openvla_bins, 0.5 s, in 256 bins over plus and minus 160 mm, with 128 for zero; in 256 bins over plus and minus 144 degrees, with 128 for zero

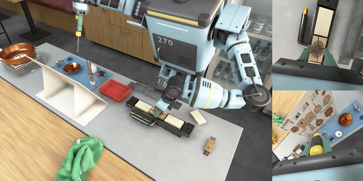R -295 -324 996, -17 89 43, -45 -46 77, 29. L 115 106 980, -24 59 77, 57 -56 60, 45. Base. Camera 802, -1 -74 -67

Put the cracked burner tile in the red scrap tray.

128 128 128 128 128 128 1 86 85 139 128 127 128 94 128 128 128
